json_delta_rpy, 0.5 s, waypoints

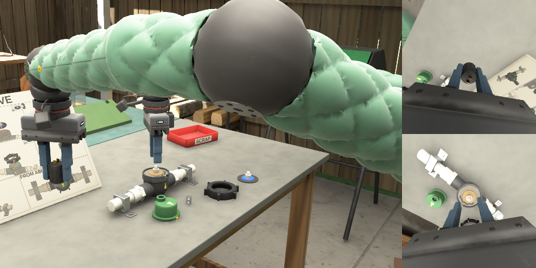R 779 299 113, 0 0 -100, 81 -58 0, 38. L 749 615 168, 0 0 -100, 85 52 0, 30. Camera 37 1082 511, 58 -76 -30, -79 -61 3

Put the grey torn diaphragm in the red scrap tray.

{"right": {"position": {"x": 0.0, "y": -0.3, "z": -32.8}, "rotation": {"roll": 0.0, "pitch": -0.1, "yaw": 0.0}}, "left": {"position": {"x": 0.3, "y": 0.2, "z": -0.1}, "grip": 0.15}}
